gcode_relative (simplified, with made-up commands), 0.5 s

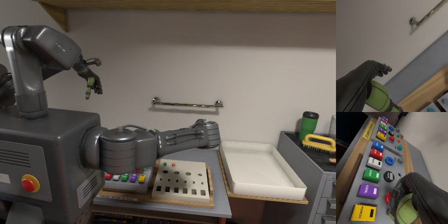R 454 -110 71, 1 1 -100, 23 97 1, 0, tips 18 40 102, 20 54 103, 6 44 68, -10 42 60, -21 41 54. L 527 149 428, 0 0 -100, -100 0 0, 96, tips 15 12 123, 21 -106 124, 4 -106 125, -13 -107 122, -28 -104 102. Base. Camera -393 -434 681, 93 20 -31, 22 -98 3

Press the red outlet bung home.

T1 G91 G1 X18.7 Y-13.8 Z29.5 A0.0 B-0.2 C-2.5 S11.4
T1 M100 (thumb) -0.7 -11.1 1.9
T1 M100 (index) -1.2 10.9 1.4
T1 M100 (middle) 0.0 0.0 2.1
T1 M100 (ring) 0.2 -0.2 5.0
T1 M100 (little) -0.6 -0.6 4.2
T2 G91 G1 X1.7 Y-0.1 Z-0.8
